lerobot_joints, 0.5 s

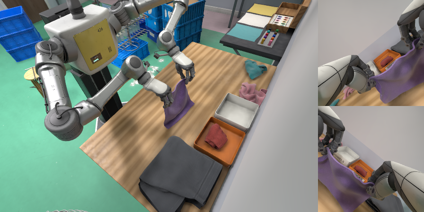R joints 69 45 -71 129 29 -91 90, 613 -45 1000, 21 3 -98, 97 10 21, 0, tips 18 46 133, 26 60 135, 6 60 135, -11 54 131. L joints 97 64 -110 134 27 -64 110, 613 139 1001, 22 -2 -98, -97 10 -22, 0, tips 18 -47 133, 26 -62 136, 6 -58 134, -11 -54 132. Torso joints 695. Base. Camera 917 -448 1601, -41 47 -78, 80 59 -7
{"right_j1.pos": 69.2, "right_j2.pos": 44.8, "right_j3.pos": -71.4, "right_j4.pos": 128.7, "right_j5.pos": 28.9, "right_j6.pos": -90.5, "right_j7.pos": 89.6, "right_grip.pos": 0, "right_thumb_x.pos": 17.9, "right_thumb_y.pos": 45.9, "right_thumb_z.pos": 132.8, "right_index_x.pos": 25.6, "right_index_y.pos": 59.6, "right_index_z.pos": 135.5, "right_middle_x.pos": 6.1, "right_middle_y.pos": 59.9, "right_middle_z.pos": 134.8, "right_ring_x.pos": -10.9, "right_ring_y.pos": 54.3, "right_ring_z.pos": 130.9, "left_j1.pos": 97.0, "left_j2.pos": 64.3, "left_j3.pos": -110.2, "left_j4.pos": 133.8, "left_j5.pos": 26.8, "left_j6.pos": -63.7, "left_j7.pos": 110.0, "left_grip.pos": 0, "left_thumb_x.pos": 18.1, "left_thumb_y.pos": -47.0, "left_thumb_z.pos": 132.9, "left_index_x.pos": 26.1, "left_index_y.pos": -61.5, "left_index_z.pos": 136.3, "left_middle_x.pos": 5.7, "left_middle_y.pos": -58.2, "left_middle_z.pos": 134.1, "left_ring_x.pos": -11.4, "left_ring_y.pos": -53.7, "left_ring_z.pos": 131.6, "t1.pos": 694.7, "forward.pos": 0.0, "left.pos": 0.0, "turn_left.pos": 0.0}

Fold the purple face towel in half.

{"right_j1.pos": 74.2, "right_j2.pos": 45.9, "right_j3.pos": -66.0, "right_j4.pos": 132.2, "right_j5.pos": 44.7, "right_j6.pos": -95.6, "right_j7.pos": 89.9, "right_grip.pos": 0, "right_thumb_x.pos": 18.8, "right_thumb_y.pos": 58.3, "right_thumb_z.pos": 127.6, "right_index_x.pos": 22.8, "right_index_y.pos": 50.2, "right_index_z.pos": 132.3, "right_middle_x.pos": 6.0, "right_middle_y.pos": 55.8, "right_middle_z.pos": 132.9, "right_ring_x.pos": -10.9, "right_ring_y.pos": 54.1, "right_ring_z.pos": 130.9, "left_j1.pos": 106.5, "left_j2.pos": 67.0, "left_j3.pos": -110.1, "left_j4.pos": 137.9, "left_j5.pos": 43.8, "left_j6.pos": -61.9, "left_j7.pos": 104.9, "left_grip.pos": 0, "left_thumb_x.pos": 19.0, "left_thumb_y.pos": -59.5, "left_thumb_z.pos": 127.9, "left_index_x.pos": 23.3, "left_index_y.pos": -49.1, "left_index_z.pos": 131.7, "left_middle_x.pos": 5.7, "left_middle_y.pos": -55.2, "left_middle_z.pos": 132.7, "left_ring_x.pos": -11.4, "left_ring_y.pos": -53.6, "left_ring_z.pos": 131.6, "t1.pos": 693.0, "forward.pos": 0.1, "left.pos": 0.1, "turn_left.pos": 0.0}
